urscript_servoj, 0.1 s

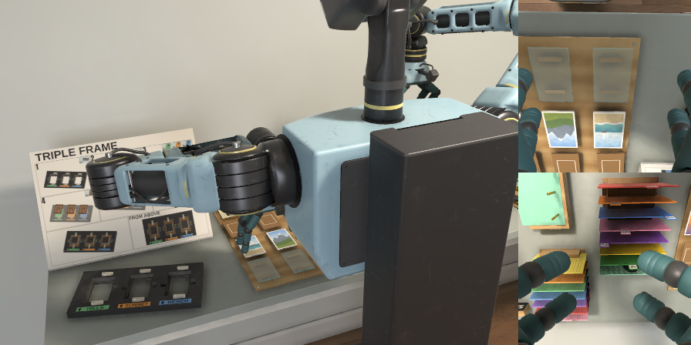R joints -12 128 25 114 -53 83 124, 399 -293 308, 0 0 -100, 0 100 0, 45, tips 19 -31 115, 19 30 114, -19 30 114, -19 -30 114. L joints 75 49 -87 139 77 -91 0, 299 120 111, 0 0 -100, -1 100 0, 112, tips 19 64 131, 19 -64 131, -19 -64 131, -19 64 131. Torso joints 697. Base. Camera -619 423 726, 86 -27 -42, -32 -95 -5
servoj([-0.2141, 2.2301, 0.4418, 1.9873, -0.9171, 1.4535, 2.1685]) # right
rq_move(153) # right
set_thumb([0.019, -0.031, 0.115]) # right
set_index([0.019, 0.030, 0.114]) # right
set_middle([-0.019, 0.030, 0.114]) # right
set_ring([-0.019, -0.030, 0.114]) # right
servoj([1.3165, 0.8606, -1.5250, 2.4215, 1.3499, -1.5933, -0.0065]) # left
rq_move(0) # left
set_thumb([0.019, 0.064, 0.131]) # left
set_index([0.019, -0.064, 0.131]) # left
set_middle([-0.019, -0.064, 0.131]) # left
set_ring([-0.019, 0.064, 0.131]) # left
set_torso([0.697])
set_base([0.000, 0.000, 0.0000])

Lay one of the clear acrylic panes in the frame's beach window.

rq_move(152) # right
servoj([1.2909, 0.8664, -1.5523, 2.4099, 1.3033, -1.5714, -0.0192]) # left
rq_move(49) # left
set_thumb([0.019, 0.052, 0.131]) # left
set_index([0.019, -0.052, 0.131]) # left
set_middle([-0.019, -0.052, 0.131]) # left
set_ring([-0.019, 0.052, 0.131]) # left
set_base([0.000, 0.000, -0.0001])
